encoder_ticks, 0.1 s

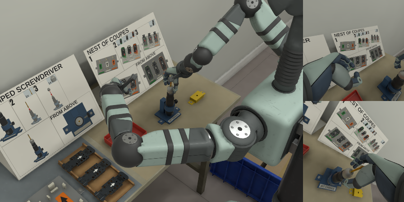R joints 133 -6 56 109 62 2 41, 477 4 165, 3 9 -100, 94 -34 0, 44, tips 13 11 105, 20 67 105, 5 68 105, -8 34 55. L joints 103 61 76 100 31 -15 -34, 552 164 209, -13 -70 -71, -99 17 1, 8, tips 14 -25 90, 15 -54 91, 5 -37 62, -8 -34 55. Torso joints 714. Base. Camera -213 866 1114, 50 -54 -68, -73 -68 1
3560,1979,2684,3286,2756,2068,2516,44,13,11,105,20,67,105,5,68,105,-8,34,55,3221,2740,2918,3185,2403,1875,1659,8,14,-25,90,15,-54,91,5,-37,62,-8,-34,55,714,0,0,2048

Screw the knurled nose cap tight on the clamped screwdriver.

3553,2101,2668,3381,2635,2202,2418,44,13,11,105,20,67,105,5,67,106,-8,34,55,3220,2740,2918,3185,2403,1875,1658,8,14,-24,90,15,-54,91,5,-37,62,-8,-34,55,714,0,0,2048
